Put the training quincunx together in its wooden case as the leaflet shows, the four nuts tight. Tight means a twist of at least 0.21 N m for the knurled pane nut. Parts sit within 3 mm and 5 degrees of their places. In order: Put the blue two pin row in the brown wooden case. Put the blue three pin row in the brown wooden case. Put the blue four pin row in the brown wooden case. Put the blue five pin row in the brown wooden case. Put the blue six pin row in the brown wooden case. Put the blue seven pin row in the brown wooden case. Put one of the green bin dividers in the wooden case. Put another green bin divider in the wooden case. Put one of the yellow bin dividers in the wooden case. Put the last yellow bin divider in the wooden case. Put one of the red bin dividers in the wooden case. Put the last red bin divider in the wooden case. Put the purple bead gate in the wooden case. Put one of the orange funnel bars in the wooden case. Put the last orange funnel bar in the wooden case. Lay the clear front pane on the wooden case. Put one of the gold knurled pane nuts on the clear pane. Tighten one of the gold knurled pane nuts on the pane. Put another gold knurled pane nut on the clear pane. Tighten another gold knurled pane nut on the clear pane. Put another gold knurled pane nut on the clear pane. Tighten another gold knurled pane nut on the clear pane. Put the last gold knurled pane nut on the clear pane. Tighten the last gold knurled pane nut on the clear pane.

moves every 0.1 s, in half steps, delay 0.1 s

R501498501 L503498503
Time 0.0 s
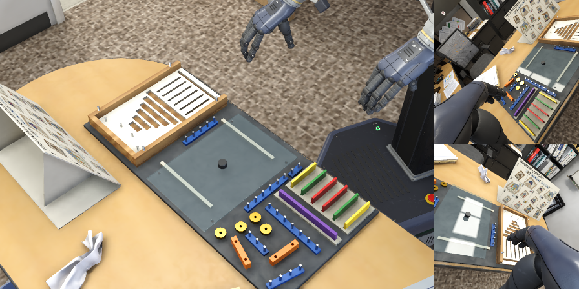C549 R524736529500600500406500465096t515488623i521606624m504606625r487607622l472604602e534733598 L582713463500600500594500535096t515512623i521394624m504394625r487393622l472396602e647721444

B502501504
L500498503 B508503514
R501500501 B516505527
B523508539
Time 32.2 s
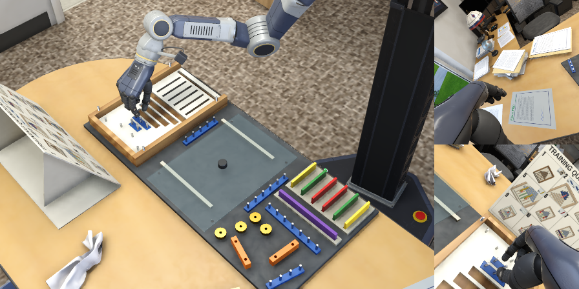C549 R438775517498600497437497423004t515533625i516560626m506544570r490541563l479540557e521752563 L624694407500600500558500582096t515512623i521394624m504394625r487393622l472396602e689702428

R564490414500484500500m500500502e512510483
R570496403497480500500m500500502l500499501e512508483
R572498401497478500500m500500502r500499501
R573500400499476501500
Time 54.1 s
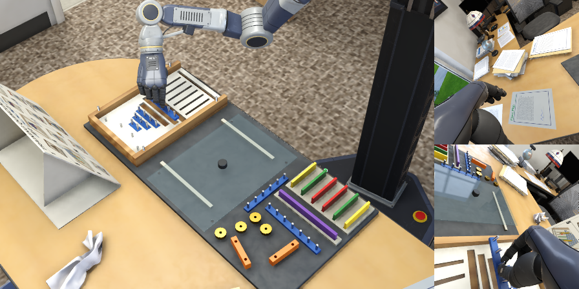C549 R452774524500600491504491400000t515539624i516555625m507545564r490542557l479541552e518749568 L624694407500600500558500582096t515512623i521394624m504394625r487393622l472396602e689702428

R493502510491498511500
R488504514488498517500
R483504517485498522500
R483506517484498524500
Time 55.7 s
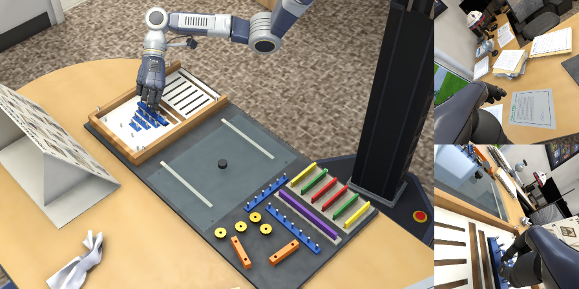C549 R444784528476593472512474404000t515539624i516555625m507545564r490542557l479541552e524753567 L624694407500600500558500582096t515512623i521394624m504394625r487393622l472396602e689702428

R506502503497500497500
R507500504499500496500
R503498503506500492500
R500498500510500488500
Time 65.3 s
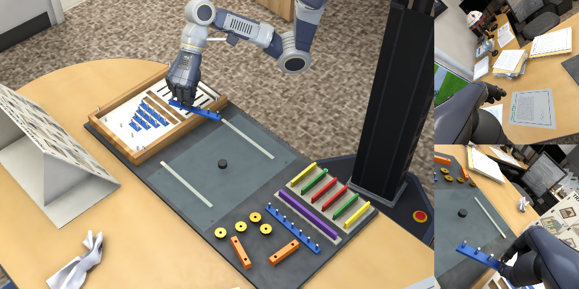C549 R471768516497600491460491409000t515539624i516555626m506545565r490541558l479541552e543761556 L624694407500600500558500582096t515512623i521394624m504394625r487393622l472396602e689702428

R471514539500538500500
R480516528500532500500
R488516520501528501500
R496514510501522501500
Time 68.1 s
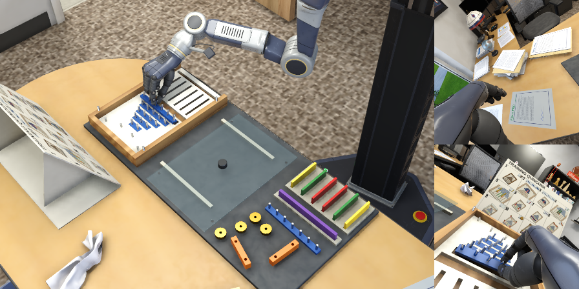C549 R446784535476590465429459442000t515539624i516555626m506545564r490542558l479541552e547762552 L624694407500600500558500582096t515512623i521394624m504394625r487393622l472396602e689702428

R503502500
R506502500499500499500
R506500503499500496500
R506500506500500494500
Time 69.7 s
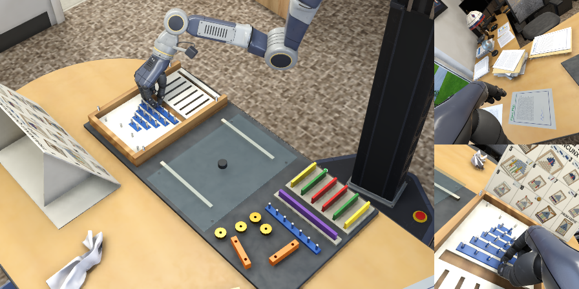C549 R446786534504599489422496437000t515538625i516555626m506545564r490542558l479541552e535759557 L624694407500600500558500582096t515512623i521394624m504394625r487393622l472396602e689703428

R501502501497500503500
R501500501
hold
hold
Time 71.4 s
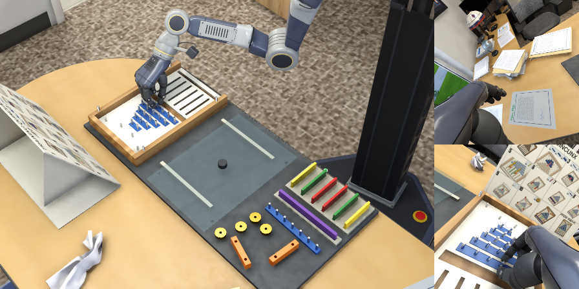C549 R446786534503599487422494437002t515534625i516558626m506545564r490542558l479541552e536759557 L624694407500600500558500582096t515512623i521394624m504394625r487393622l472396602e689702428

R504460496m500501504r500499504l500500503
R512448489m500501504r499500503l500500503
R525452474m500500502
R539464457m500500502r500500502
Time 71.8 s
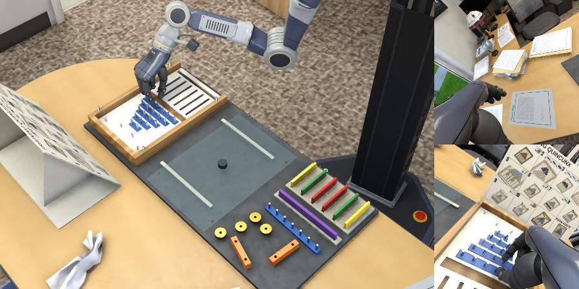C549 R447777533502599487422494438004t515533625i515560626m506545569r490541562l478541556e534759557 L624694407500600500558500582096t515512623i521394624m504394625r487393622l472396602e689702428

R555478436501500501500m500500502r500500502l500500501
R570488420
R577496410501498501500m500500502r500499501l500499501
R580500407r500499501
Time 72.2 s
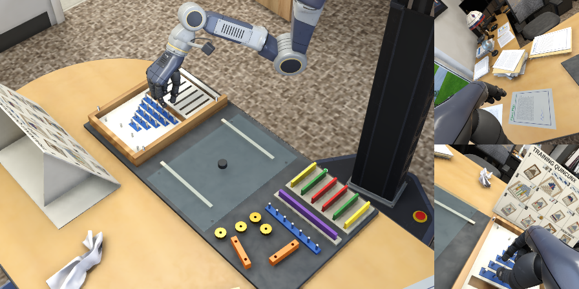C549 R458772519501599488422493438004t515533625i515560626m506545572r490542564l478541558e542761552 L624694407500600500558500582096t515512623i521394624m504394625r487393622l472396602e689702428

R582500406501500501500m500499501
R582498406501500501500m500499501r500499501l501500501
R581498409501498501500
R581500409501498501500l501500501
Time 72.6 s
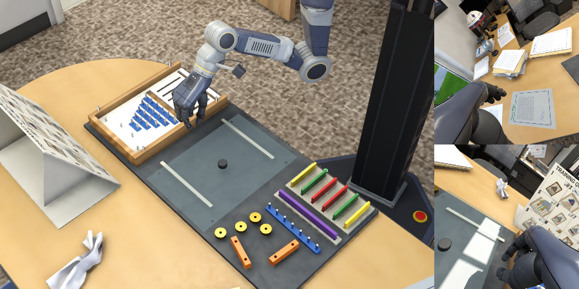C549 R477772498500599489423493437004t515533625i515560626m506544574r490540565l478540559e556763547 L624694407500600500558500582096t515512623i521394624m504394625r487393622l472396602e689702428

R580500407500500503500l500499501
R580500407501500504500
R580500407
R580500407501498501500
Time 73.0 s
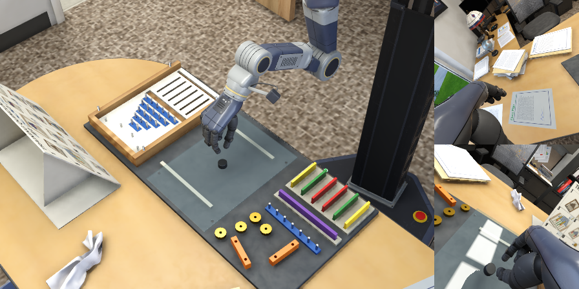C549 R495772477498600491423492436004t515533625i515560626m506544574r490540566l478539560e560763548 L624694407500600500558500582096t515512623i521394624m504394625r487393622l472396602e689702428

R580500407501498501500e407496486
R580500407501500501500e388488466
R577500410501502501500
R579500409501500501500
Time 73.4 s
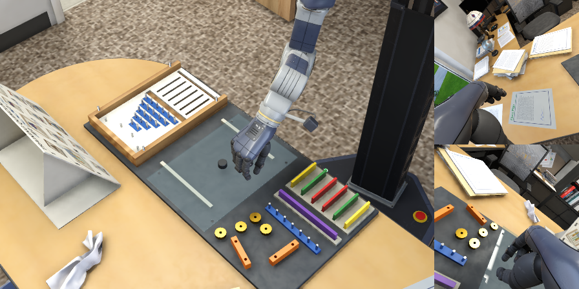C549 R513772456496600493424492436004t515533625i515560626m506544574r490540566l478539560e542762545 L624694407500600500558500582096t515512623i521394624m504394625r487393622l472396602e689702428

R571502418
R563506429500498500500
R548514449
R532518467500500500500
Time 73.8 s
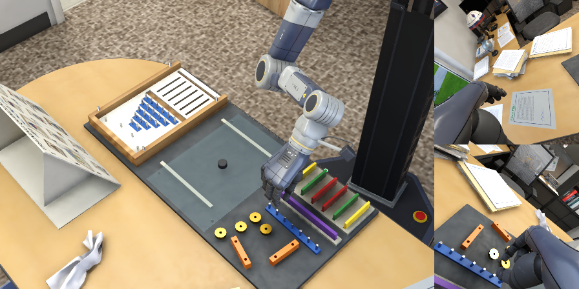C549 R528773437494600494424492435004t515533625i515560626m506544574r490540566l478539560e528755526 L624694407500600500558500582096t515512623i521394624m504394625r487393622l472396602e689702428

R517520483
R507518493
R501512499
R501504501
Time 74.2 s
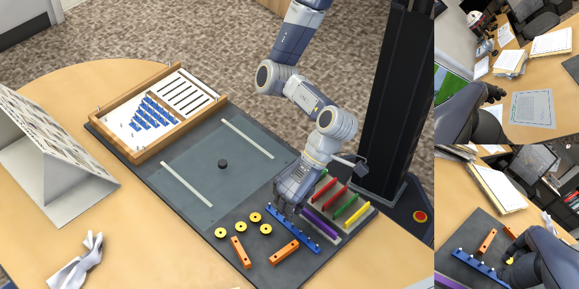C549 R533777432494600495424492435004t515533625i515560626m506544574r490540566l478539560e529754522 L625694407500600500558500582096t515512623i521394624m504394625r487393622l472396602e689702428

R500502503
hold
hold
hold
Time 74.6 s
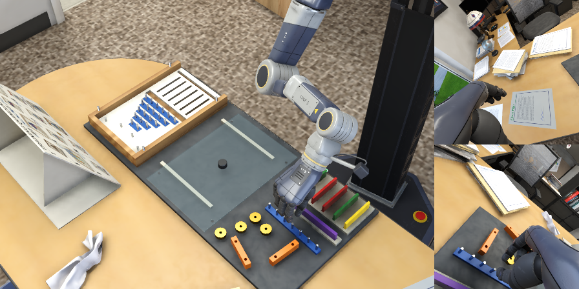C549 R533778432494600494424492435004t515533625i515560626m506544574r490540566l478539560e529754522 L624694407500600500558500582096t515512623i521394624m504394625r487393622l472396602e689702428

hold
hold
R498498504
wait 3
R500506503
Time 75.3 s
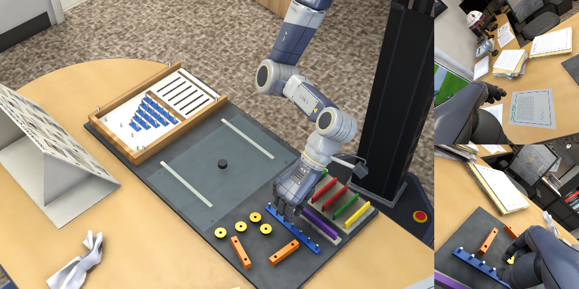C549 R533778432494600494424492435004t515533625i515560626m506544574r490540566l478539560e529754522 L624694407500600500558500582096t515512623i521394624m504394625r487393622l472396602e689702428

R500514503e496500504
R497524503499500501500
R497530503
R500530503
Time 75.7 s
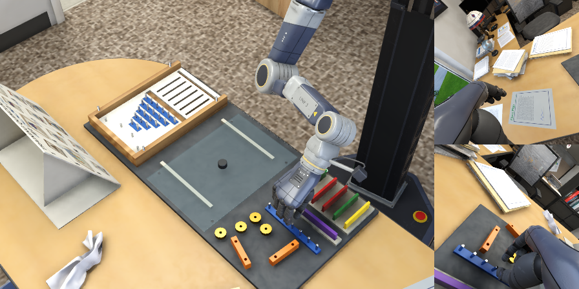C549 R533782432493600494424491435004t515533625i515560626m506544574r490540566l478539560e529755523 L624694407500600500558500582096t515512623i521394624m504394625r487393622l472396602e689702428

R500524503500500500500t500506500i501494500
R500518503t500507500i501493500
R500512503t500507499i501492499
hold
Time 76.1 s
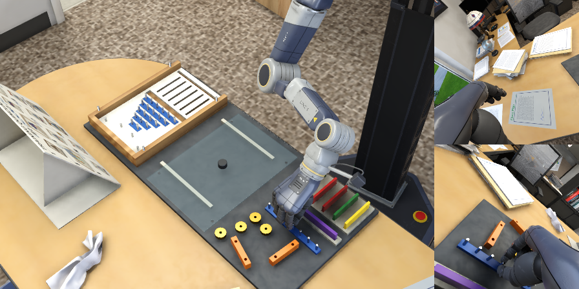C549 R533787432493600494424491435000t515537625i516556626m506544574r490540566l478539560e531756525 L625694407500600500558500582096t515512623i521394624m504394625r487393622l472396602e689702428

Rt501507498i501493498m500500499r500500499l501500499
R499502501t501509497i501491497m500500497r500500497l501500497
hold
Rm500500497r500500497l501500497
Rm500500497r500500497l501501497
R500498503
R500490503m500500497r500500497l500500498
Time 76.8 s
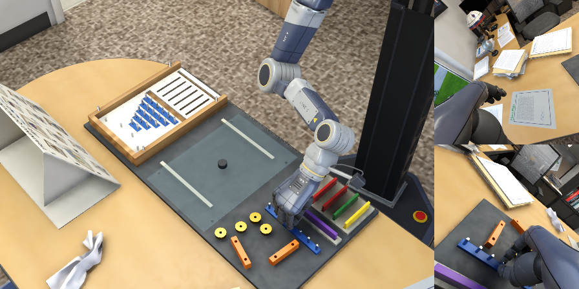C549 R533788432493600494424491435000t515538625i516554626m506544570r490540562l479539556e531756526 L625694407500600500558500582096t515512623i521394624m504394625r487393622l472396602e689702428

R499480501m500500497r500501498l500500498
R499460501
R500444503m500500497r500501499l500501499
R497438508
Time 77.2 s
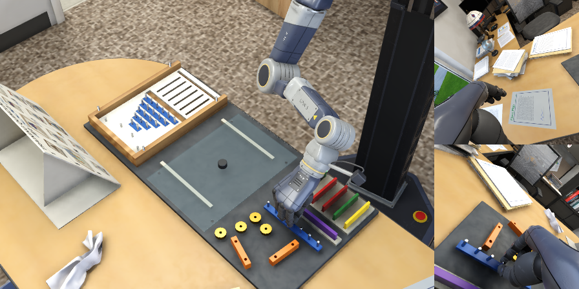C549 R533783432493600494424491435000t515538625i516554626m506544566r490540559l479540553e530755524 L624694407500600501558500582096t515512623i521394624m504394625r487393622l472396602e689702428

R490440518m500501499r500501499l500501499
R477452533e486498511
R463466549
R450478570r499501499
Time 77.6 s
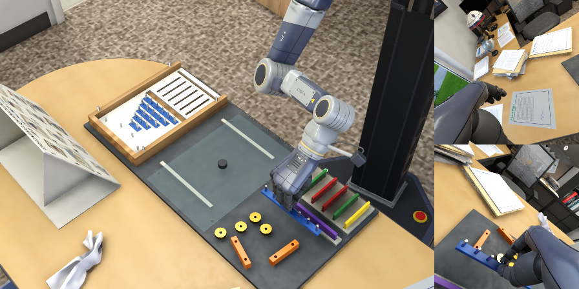C549 R530771436493600494424491435000t515538625i516554626m506545565r490541558l478541552e527754524 L625694407500600501558500582096t515512623i521394624m504394625r487393622l472396602e689702428

R440488585
R434496593500498500500
R433498597
R431498599
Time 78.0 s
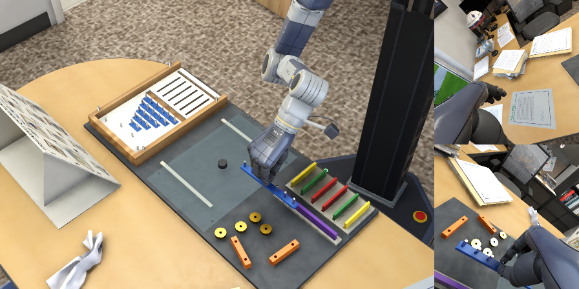C549 R517768453494600494425491435000t515538625i516554626m506545565r490542557l478541552e536760541 L624694407500600500558500582096t515512623i521394624m504394625r487393622l472396602e689702428

R430500597
R430500597501498501500
R430500597
R430500597
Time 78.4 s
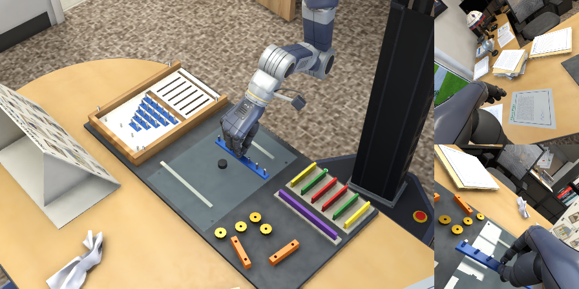C549 R502768474494600494425491434000t515538625i516554626m506545565r490542557l478541552e560763549 L625694407500600500558500582096t515512623i521394624m504394625r487393622l472396602e689702428

R428500599
R428500599501498501500
R431500599
R433500597
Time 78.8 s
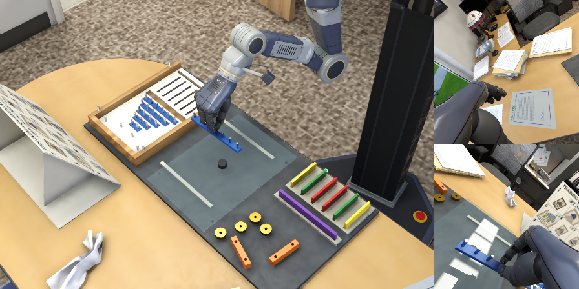C549 R486768496493600494426491434000t515538625i516554626m506545565r490542557l478541552e564762546 L624694407500600501558500582096t515512623i521394624m504394625r487393622l472396602e689703428

R434502593
R440504582
R450510570
R465516553500498500500
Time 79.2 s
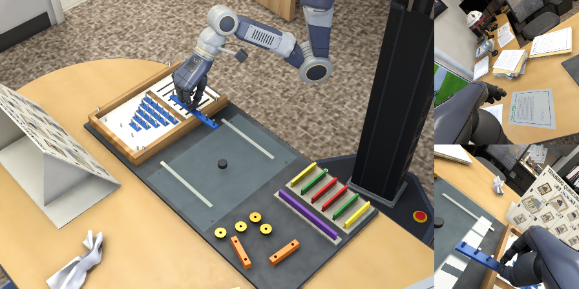C549 R472768516493600494426491433000t515538625i516554626m506545565r490542557l478541552e555763547 L624694407500600500558500582096t515512623i521394624m504394625r487393622l472396602e689703428

R478520535e488498511
R488518520
R494516508
R499510501
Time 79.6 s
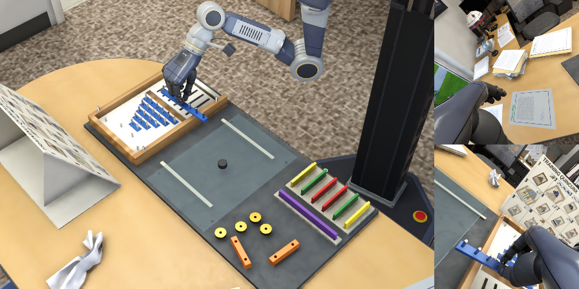C549 R466772524494600494427491433000t515538625i516554626m506545565r490542557l478541552e552763549 L624694407500600500558500582096t515512623i521394624m504394625r487393622l472396602e689702428

R501504501
hold
R500500503t502508497
hold
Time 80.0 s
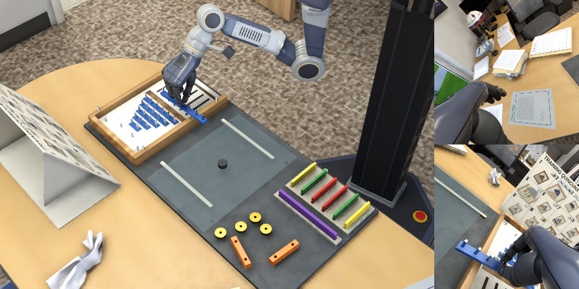C549 R466774524493600494427491433000t515538625i516554626m506545565r490542557l478541552e552763549 L624694407500600500558500582096t515512623i521394624m504394625r487393622l472396602e689702428

hold
R498500504499500501500
R494500508496500504500
R487500515493502507500
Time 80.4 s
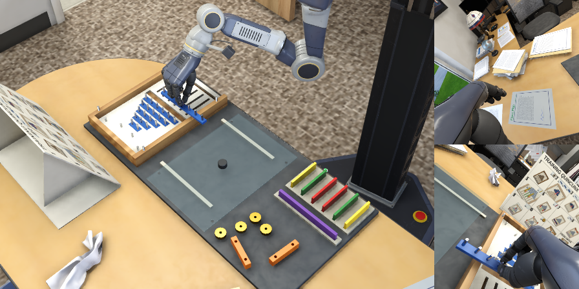C549 R465774524493600494427491433000t515538624i516554626m506545565r490542557l478541552e552763549 L624694407500600500558500582096t515512623i521394624m504394625r487393622l472396602e689702428

R482502522488502511500
R475504529484502515500
R469506535483502519500
R469506535483502519500
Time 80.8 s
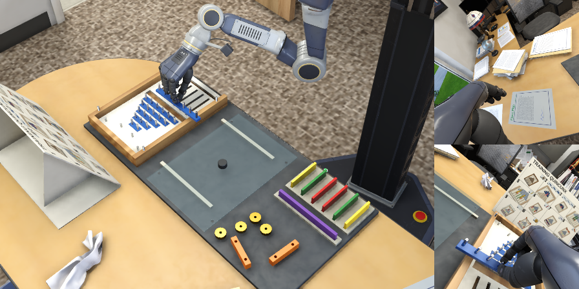C549 R461775528485598485427479435000t515538624i516554626m506545565r490542557l478541552e554763548 L624694407500600500558500582096t515512623i521394624m504394625r487393622l472396602e689702428

R472506532483502517500
R478508526484502515500
R485510519490504512500
R490520512496502507500
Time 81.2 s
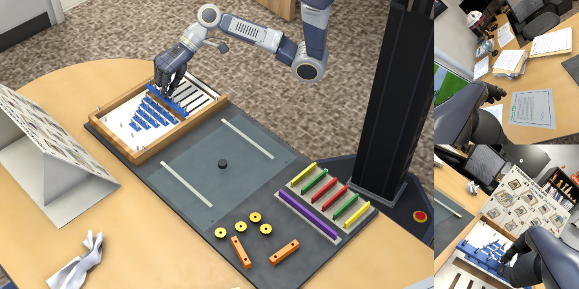C549 R454776535472592473430461440000t515538624i516554626m506545565r490542557l478541552e554763547 L624694407500600500558500582096t515512623i521394624m504394625r487393622l472396602e689702428

R493528510497500503500
R496526507
R500518503
R501512501
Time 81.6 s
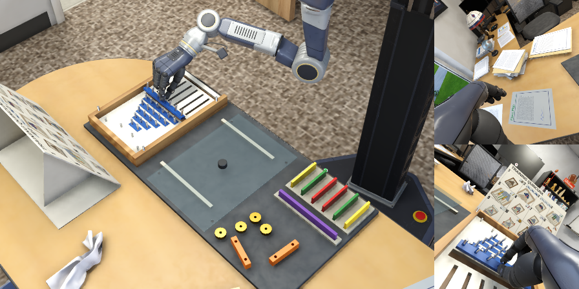C549 R452781536469590471431457442000t515538624i516554626m506545565r490542557l478541552e555763547 L624694407500600500558500582096t515512623i521394624m504394625r487393622l472396602e689702428

R501508501
R501506501
R503504500
R503502500
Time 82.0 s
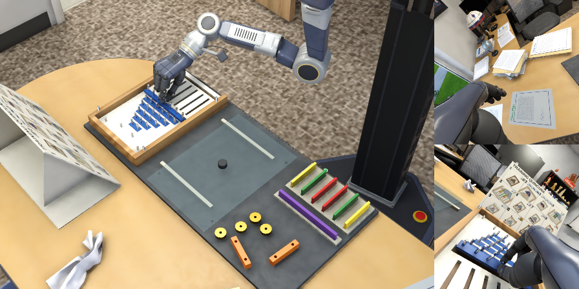C549 R452784536469590471431457442000t515538624i516554626m506545565r490542557l478541552e555763547 L624694407500600500558500582096t515512623i521394624m504394625r487393622l472396602e689702428

R506502500499500499500
R506502503499500496500
R506502506502500496500
R503498503504500493500
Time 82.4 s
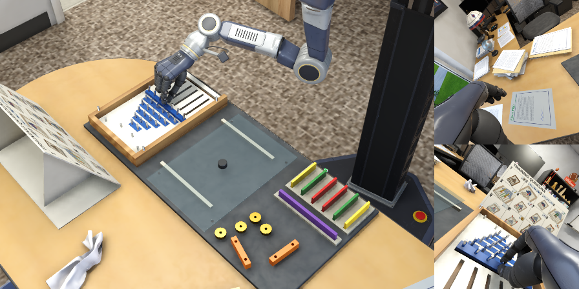C549 R453784536470591471430458442000t515538624i516554626m506545565r490542557l478541552e556763546 L624694407500600500558500582096t515512623i521394624m504394625r487393622l472396602e689702428

R501498501509500489500
R499498499515500483500
R496498496517500481500
R494498494519500479500
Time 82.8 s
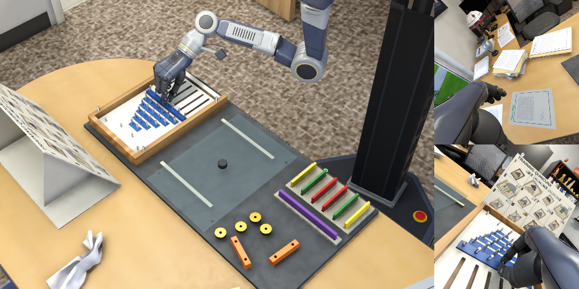C549 R453784537478595477427468439000t515538624i516554626m506545565r490542557l478541552e553763548 L624694407500600500558500582096t515512623i521394624m504394625r487393622l472396602e689702428

R496498493519500479500
R496500496517500481500
R496502496514500486500
R497502497509500492500
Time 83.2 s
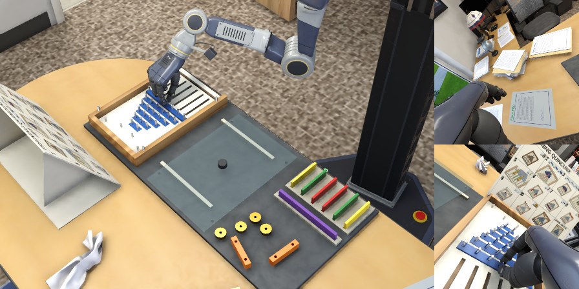C549 R453785536493599491424489436000t515538624i516554626m506545565r490542557l478541552e546762552 L624694407500600500558500582096t515512623i521394624m504394625r487393622l472396602e689702428

R499504501
R500506503499500501500
R501504501496500504500
hold
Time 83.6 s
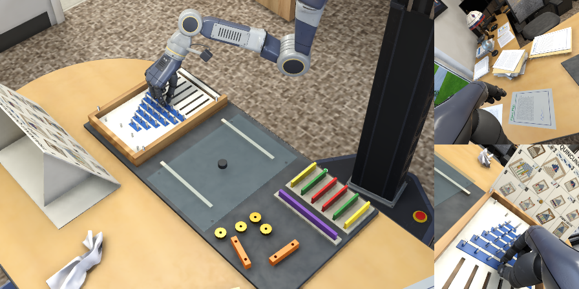C549 R452785536497600495424494436000t515538624i516554626m506545565r490542557l478541552e544761553 L624694407500600500558500582096t515512623i521394624m504394625r487393622l472396602e689702428

hold
hold
Rt501504499i501496498
Rt500501500i500501500
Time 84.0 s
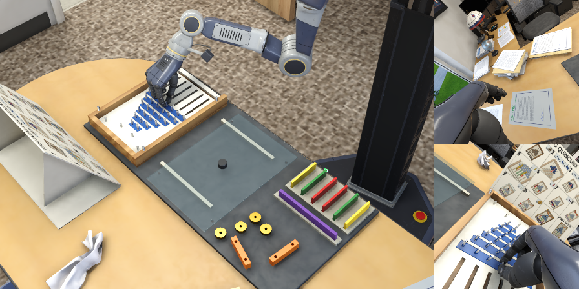C549 R452786536495600494424492436000t515538624i516554626m506545565r490542557l478541552e545762552 L624694407500600500558500582096t515512623i521394624m504394625r487393622l472396602e689702428

R499498501t500499500i500502500
Rt500497500i499503500
R501498501t500496500i499503500
R501496501
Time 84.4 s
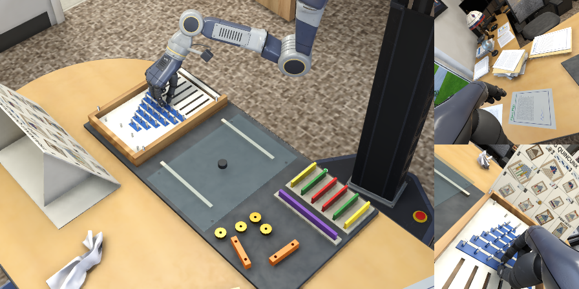C549 R452786535495600494424492436000t515535625i516556626m507545565r490542557l478541552e544762552 L624694407500600500558500582096t515512623i521394624m504394625r487393622l472396602e689703428

R500490503i499504500m500500501r500500501l500500501
R500482503t500501500i500502500m500500502r500499504l500499504
R501470501m500497505l500499503
R501462501m500498505l500500503
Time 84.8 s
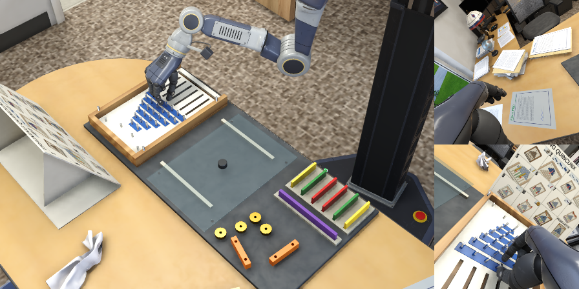C549 R452783536495600493424492436004t515534625i516560626m507545566r490541560l478540555e544761553 L624694407500600500558500582096t515512623i521394624m504394625r487393622l472396602e689702428

R501460501m500500503r500500502l500500503
R501464501m500500502r500500502l501500502
R500476500m500500502r500500502l501500502
R499486501r500500502
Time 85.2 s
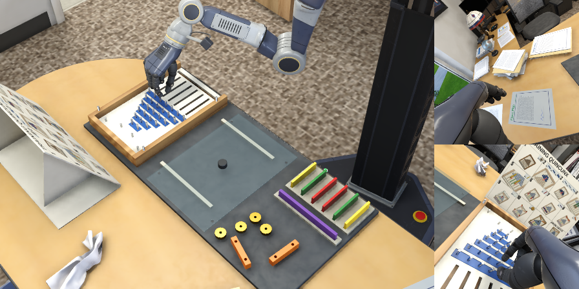C549 R452775536495600494424492436002t515534625i516560626m507543571r490541563l478540558e541761554 L624694407500600500558500582096t515512623i521394624m504394625r487393622l472396602e689702428

R500494503m500500502r500500502l500500501
Rm500500502l500499501
Rm500501502r500500501
Rr500499501
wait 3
R503500500
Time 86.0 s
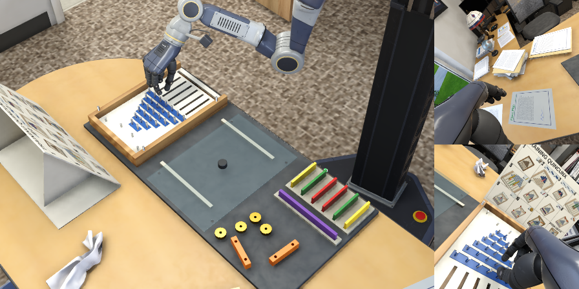C549 R452774536495600494424492436002t515534625i516560626m507544574r490540566l478539559e540760554 L624694407500600500558500582096t515512623i521394624m504394625r487393622l472396602e689702428

hold
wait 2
Rt500498500i500502500
Rt500489502i500513502m499501511
Rt500473502i502528502m498513533
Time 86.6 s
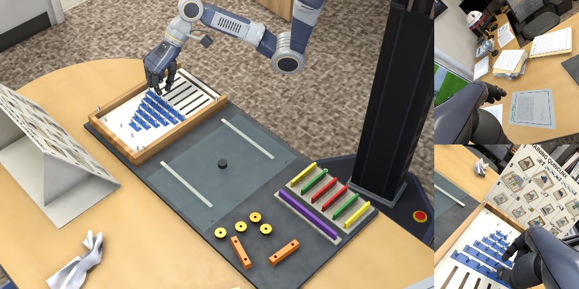C549 R452774535495600494424492436004t515533625i516561626m507544575r490540566l478539559e540761554 L624694407500600500558500582096t515512623i521394624m504394625r487393622l472396602e689702428

Rt500462499i505536499m497536546
Rt500465497i505531497m501556537
Ri506519496m502544516
Rm502527502
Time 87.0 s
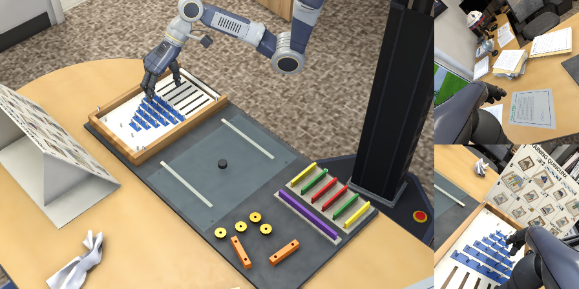C549 R452774535495600494424492436086t515493624i520601626m505588626r490540566l478539559e540761554 L624694407500600500558500582096t515512623i521394624m504394625r487393622l472396602e689702428

Rm501512499
hold
hold
R506494497t500511501i500489501m500492500
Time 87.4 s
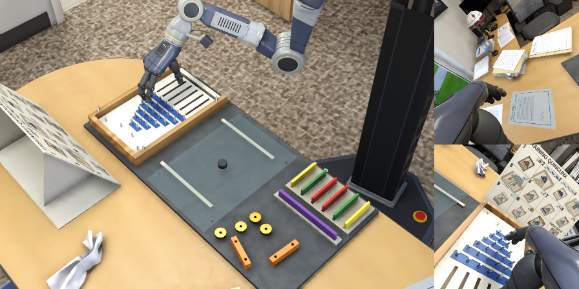C549 R452774535495600494424492436096t515488623i524606624m506606625r490540566l478539559e540761554 L624694407500600500558500582096t515512623i521394624m504394625r487393622l472396602e689702428

R516490490500498500500t500516501i500484501m500487500
R533490477500492500500t500514501i500486501m500487501
R553492463500484500500t500512500i500487500m500488500
R572496448501478499500t500513500i500487500m500488500
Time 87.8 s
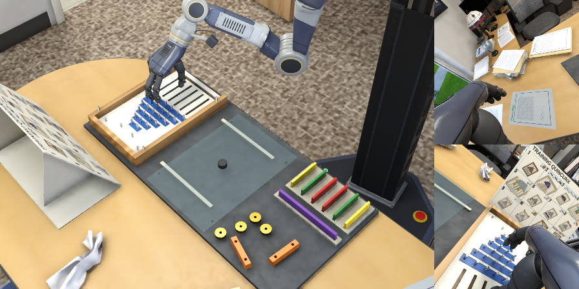C549 R457772531495600493426492433073t515504624i524590625m506593626r490540566l478539559e542761553 L624694407500600500558500582096t515512623i521394624m504394625r487393622l472396602e689702428

R586500437501472499500t500513500i500488500m500488500
R595500432500466500500t500511500i500488500m500488500
R598498429500460500500t500509500i500488500m500488500
R599500427501456499500t500509500i500488500m500488500
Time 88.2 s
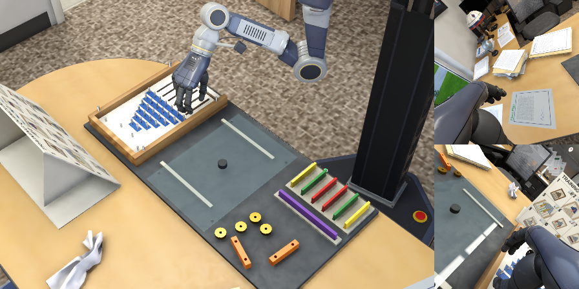C549 R477772517496600493444493418042t515518625i524573625m506577625r490540566l478539559e553763548 L624694407500600500558500582096t515512623i521394624m504394625r487393622l472396602e689702428

R598500429501454499500t500509500i500489500m500488500
R598500429501450499500t500510500i500495500m500489500
R598500429500448497500t500504500i500497500m500494500
R599500427500448497500t500504500m500497500
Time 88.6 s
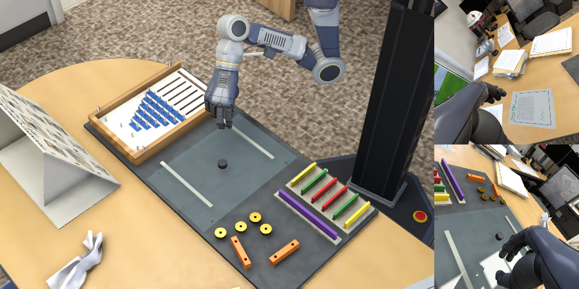C549 R499772501499600495478494403018t515529625i524562626m506563626r490540566l478539559e564762545 L624694407500600500558500582096t515512623i521394624m504394625r487393622l472396602e689702428

R599500427500448500500t500503499i500497499m500498499l501500500
R597498427500448500500t501507498i500496499m500496499r500500497l501500498
R597500427500450500500t500501500i501500500m500499500r500500501l501500500
R596500430500452500500i500502501m500501501r500500501l500500501
